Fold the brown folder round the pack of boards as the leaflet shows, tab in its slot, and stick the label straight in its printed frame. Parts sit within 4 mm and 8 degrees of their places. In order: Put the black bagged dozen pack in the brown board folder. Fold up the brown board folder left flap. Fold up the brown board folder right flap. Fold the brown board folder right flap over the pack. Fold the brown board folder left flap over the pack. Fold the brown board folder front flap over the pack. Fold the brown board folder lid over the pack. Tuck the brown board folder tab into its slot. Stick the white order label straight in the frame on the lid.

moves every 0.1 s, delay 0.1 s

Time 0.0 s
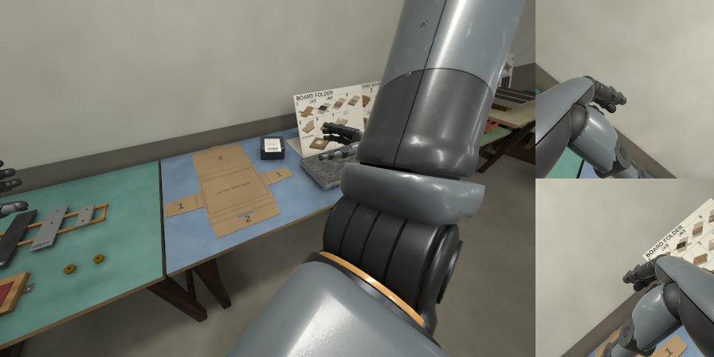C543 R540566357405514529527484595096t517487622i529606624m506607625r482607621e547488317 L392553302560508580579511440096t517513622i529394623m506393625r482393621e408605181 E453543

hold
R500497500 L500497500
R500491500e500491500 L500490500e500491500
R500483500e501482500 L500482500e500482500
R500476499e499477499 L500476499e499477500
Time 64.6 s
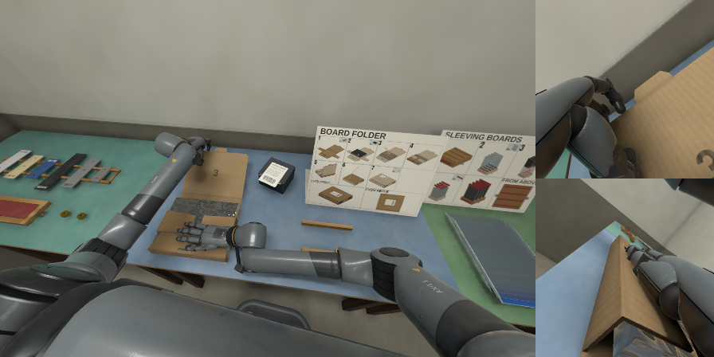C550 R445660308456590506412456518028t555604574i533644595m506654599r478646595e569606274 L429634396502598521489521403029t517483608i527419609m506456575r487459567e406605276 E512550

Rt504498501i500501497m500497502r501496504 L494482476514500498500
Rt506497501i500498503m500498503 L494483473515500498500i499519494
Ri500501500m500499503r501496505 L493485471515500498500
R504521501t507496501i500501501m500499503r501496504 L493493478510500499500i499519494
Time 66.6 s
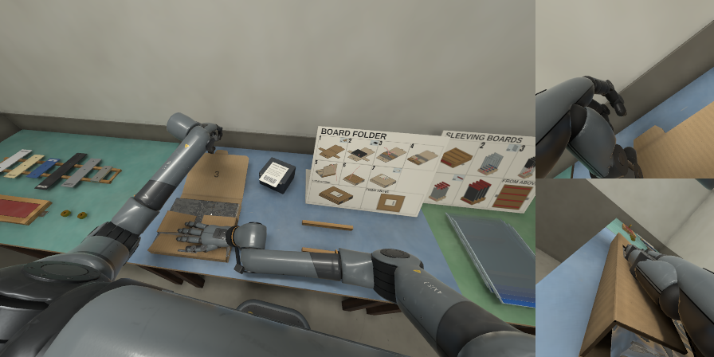C550 R446660308458590507412457519030t557603574i533644595m506654600r478644596e569607273 L445621400502599517488517402026t517483608i527424609m506456575r487459567e411603287 E512550

Rt499500501r501494507 Lt499515514i501480515m500486534r500497528
R503515501t497501500r501496505 Lt499525512i502475511m500455545r498469550
Rr501496505 Lt500522506i502482504m500447533r496441546
Rr501496506 Lm500458513r495444523
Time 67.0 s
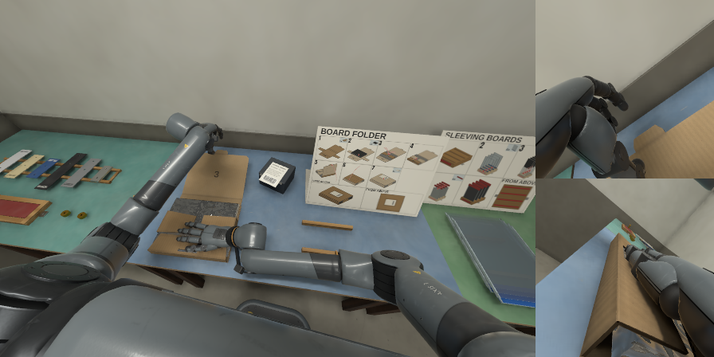C550 R446660308457590508412457519029t557603574i533643596m506654601r478644597e569607273 L444621400502598517488517402061t516498622i528402624m506441612r487455599e411603287 E512550

Li500498499m500476501r497465503
Rt497500501i499496504r501496505 Lt500502499r499484498
Ri499496505r501496504 Lm500494500
Rr501496505
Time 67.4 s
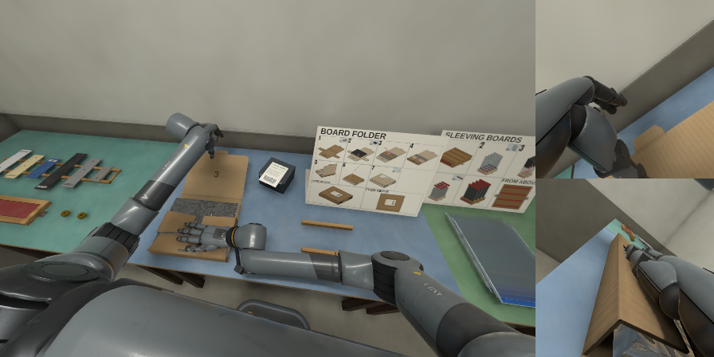C550 R445660308457590508412456519028t556604574i533643595m506654600r478645597e569608272 L444621400502598517488517402096t517511622i529397625m506395625r482396622e411603287 E512550

Rt498500500m500496504r501497503 Lt500492502i500501500m500503500r500501499
Rt499500500 L501505501498500500500t500486502i499506500m500509500r501508499
Rm500496504 L503508501497500500500t500483502i499510500m500512500r501511500
Rt501500500i500496503m500495505 L505509501496500500500t500488500m500512500r501512500
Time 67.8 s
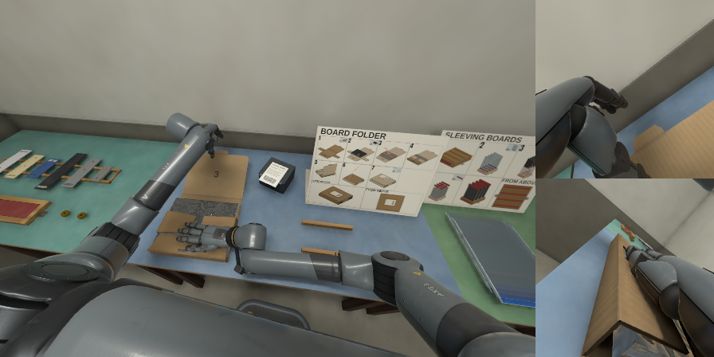C550 R445660308457590509412456518028t555604574i533643596m506653601r478644598e569608272 L445622400502599516488516402089t517505623i528401626m506397625r482397621e411603287 E512550

Rr501497502 L505509501495500500500t500496500i499508499m500512500r501512500
Ri500496504r501497502 L504509502496500501500t500496500i500502500m500505500r501510500
Rt499500500i499495505r501497502 L504510501496500501500i500503500m500505500r500505500
R503515501r501497501 L504511502495500500500t500497500i500501500m500501500r500503500
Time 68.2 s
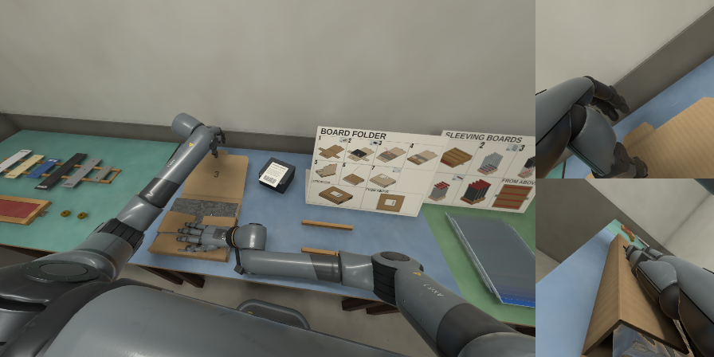C550 R445660308457590509412456518028t555604574i533643596m506653601r478644598e569608272 L447625399501599510488510401066t517494624i527412625m506411625r484412621e413603289 E512550

Rr501498501 L503511503495500500500t500490500i500505500m500502500r500501500
Rr500498500 L502512504496500501500t500500499i500502500m500502500
R503515501t501500501r501497501 L502513505496500501500t500496500i500503500m500503500
L501515506495500500500t500504500i500500499m500501500
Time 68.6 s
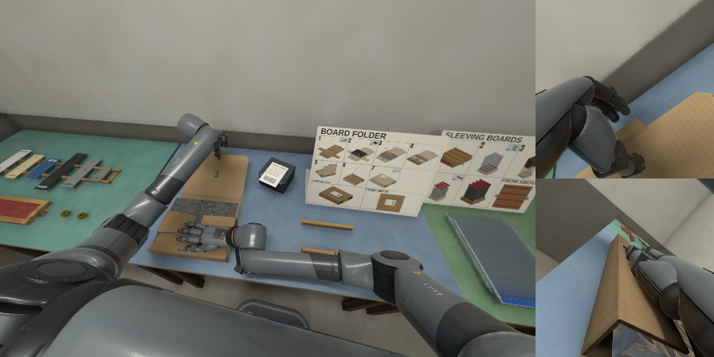C550 R445660308457590508412456518028t555604573i533643596m506653601r478644596e569607273 L448630400500600503489503401056t517487624i527415625m506414625r484415621e415602292 E512550

Rt499500501m500495506 L500516507495500500500t500503500
Rt497501500r501498501 L500516507495500500500i500499500
Rr501498503 L500515505495500501500
Rt496501500i499495506 L499512499
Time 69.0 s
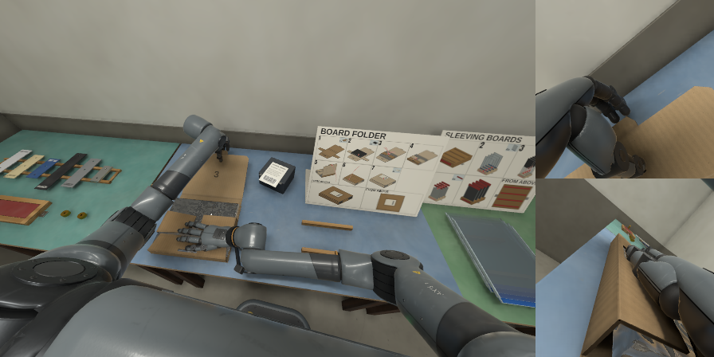C550 R445660308457590508412456518028t555604574i533643596m506653601r478643595e569607273 L449636402500600495489495401059t517491624i527415624m506415625r484415621e419601296 E512550

Rt497500500i499496506 L498508493500500500500
Rt499500501r501498504 L497504489504500499500
Rt499500501m500494507 L496500488508500499500
R503515501r501497505 L497496489512500498500
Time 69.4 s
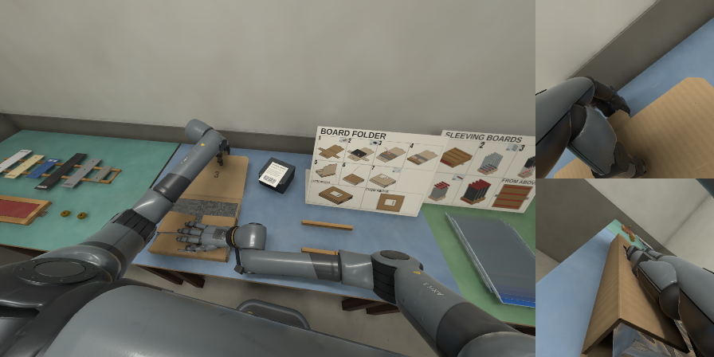C550 R445660308457590508412456518028t554604574i533643596m506654601r478644596e569607273 L449639399499600496488496401060t517491624i527415625m506415625r484415621e418602293 E512550

Ri499495506 L497493489516499497500
L497496490517499498500i500505500
Rt499500500i499494507m500494506r501498503 L497501491516500498500i499506500
Ri499496505 L497504492514500498500i499507500r500502500
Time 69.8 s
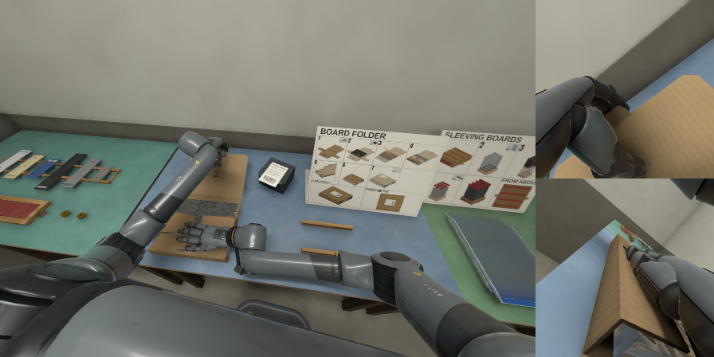C550 R445660308457590509412456519027t554604574i533643597m506653602r478644597e569608272 L448635396502598518489518402062t517491623i527410624m506415625r484413621e413608281 E512550

Ri499492508 L497503493512500498500t500502500i499507500r500502500
Ri499496504r501499502 L497504493509500499500i499506500
Ri499493507m500495505 L497506493506499499500r500503500
Ri499496504 L497507493t500505500i499506500m500503499
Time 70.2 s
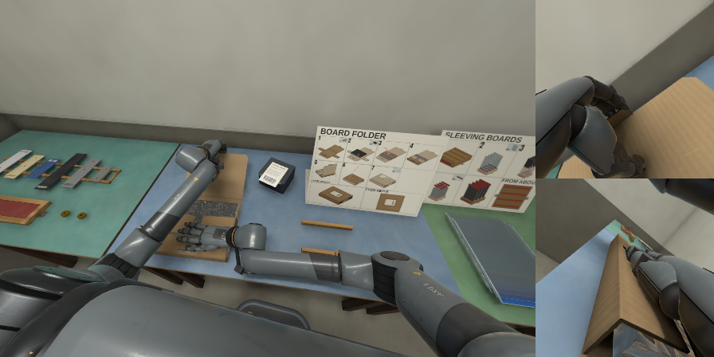C550 R445660308456590508412456518027t554604574i533643596m506653601r478645597e569608272 L448634393504594535489535407058t517488623i527414624m506413625r484413621e413612271 E512550

Rr501497503 L497508494502500500500t500506500r500504500
Rr501498502 L497507496t500506500i499508500m500504499
Rr501497503 Li499508501m500505500e497499497
Rr501497502 L497497499499500500500t500500501
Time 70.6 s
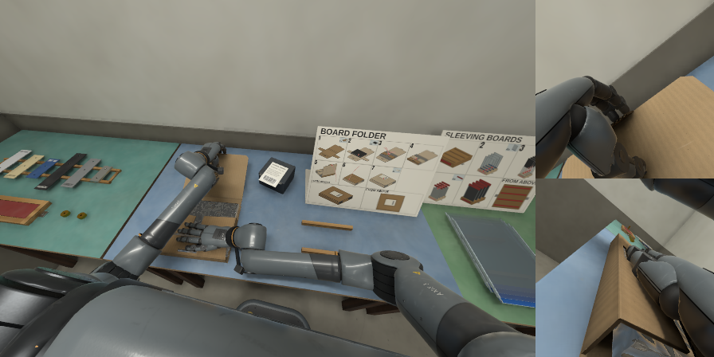C550 R445660308457590509412456518027t554604574i533643596m506653601r478644598e569607272 L448636391504592538489538408062t517493623i527415624m506414624r484416621e413614267 E512550

Rm500495506r501498501 L496493498498500500500t500498500r500499500
Rr501498501 L496490498498500500500i500499500m500499500r500498500
Rr501498500 L496491499497500500500t500498500i500496499
Ri499495505r501499500 L497494500i500495499
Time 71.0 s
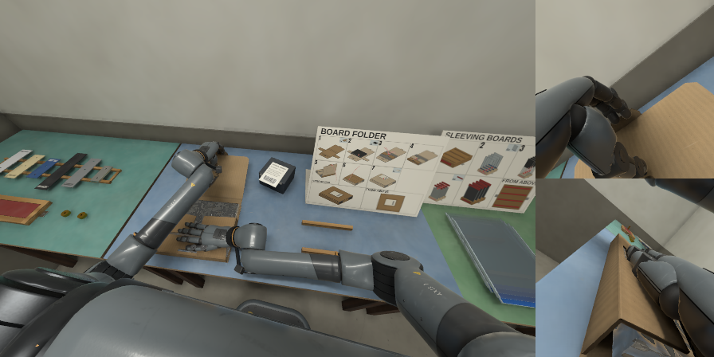C550 R445660308457590509412456518027t554604574i533643596m506653601r478644598e569608272 L447633390504593536489537408057t517492624i527420625m506417624r484416621e410612268 E512550

Rr500499498 L498499501
Rr501497501
Rr501498501
Rm500494505
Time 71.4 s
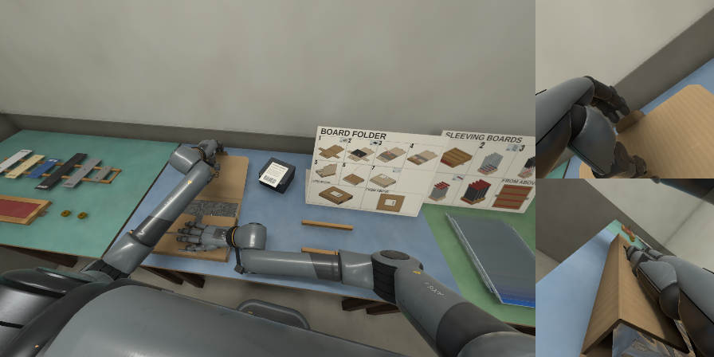C550 R445660308457590508412456518028t554604574i533643596m506653601r478644595e569607273 L446631389504594535489535407060t517491624i527415624m506415624r484415621e409611268 E512550

hold
Ri499494506m500494506r501499502
Rm500493507 L500501502
R503515501500500494500i499494507r501499503
